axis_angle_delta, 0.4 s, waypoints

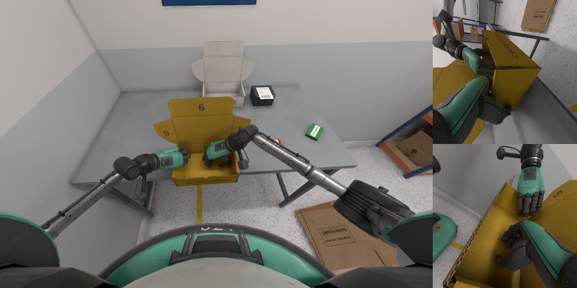R 388 2 868, 3 0 -100, 3 100 0, 32, tips 16 23 125, 21 70 125, 4 70 125, -12 70 122, -27 72 109. L 408 161 890, 68 5 -74, -7 100 0, 17, tips 16 -36 122, 22 -70 126, 4 -67 125, -13 -63 122, -27 -64 109. Base. Head 0 52. Camera 84 0 1417, 60 0 -80, 0 -100 0

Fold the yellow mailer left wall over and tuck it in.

right position: -0.1 -0.4 -1.3; rotation: -0.41 0.75 0.52 0.8; gripper: 3.4; thumb: -0.4 -0.3 0.0; index: 0.0 -0.2 0.0; middle: 0.0 0.0 0.0; ring: -0.1 0.0 0.0; little: 0.0 0.0 0.0
left position: 0.2 0.1 0.1; rotation: 0.48 0.83 0.27 0.3; gripper: 0.0; thumb: 0.2 -2.5 -1.1; index: -0.1 2.2 -0.6; middle: 0.0 0.8 -0.2; ring: 0.0 0.4 -0.2; little: 0.0 0.1 0.0
base: 0.0 0.0 0.0
head: -0.1 0.0
